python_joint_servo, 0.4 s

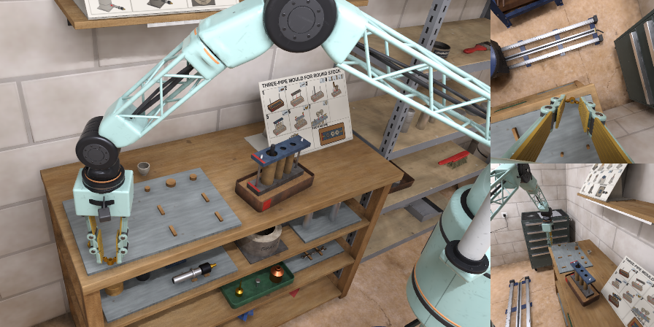R joints -61 63 74 0 42 -93, 494 838 73, 1 2 -100, 43 90 2, 35. Torso joints 236. Camera -273 1015 947, 65 -47 -59, -51 -85 11
arm.servo_j([-1.065, 1.092, 1.296, 0.002, 0.737, -1.630])
arm.gripper.move(0.035)
torso.move(0.236)

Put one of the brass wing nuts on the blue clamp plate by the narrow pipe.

arm.servo_j([-1.014, 0.971, 1.537, -0.005, 0.635, -1.741])
arm.gripper.move(0.000)
